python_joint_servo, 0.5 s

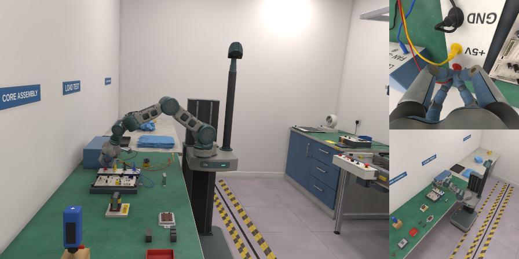R joints 16 61 47 78 31 36 -56, 192 -591 83, -36 -32 -88, 71 -70 -3, 2, tips 0 -11 155, 7 0 153, 0 10 156, -15 0 157. Torso joints 576. Base. Camera 1808 -323 607, -97 14 -18, 13 99 6
arm.servo_j([0.281, 1.065, 0.820, 1.356, 0.545, 0.625, -0.973])
arm.gripper.move(0.002)
arm.move_thumb(0.000, -0.011, 0.155)
arm.move_index(0.007, 0.000, 0.153)
arm.move_middle(0.000, 0.010, 0.156)
arm.move_ring(-0.015, 0.000, 0.157)
torso.move(0.576)
base.move(0.000, 0.000, 0.000)

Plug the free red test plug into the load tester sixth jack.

arm.servo_j([0.276, 1.068, 0.819, 1.360, 0.549, 0.619, -0.972])
arm.gripper.move(0.024)
arm.move_thumb(0.000, -0.022, 0.157)
arm.move_index(0.021, 0.000, 0.157)
arm.move_middle(0.000, 0.022, 0.157)
arm.move_ring(-0.022, 0.000, 0.157)
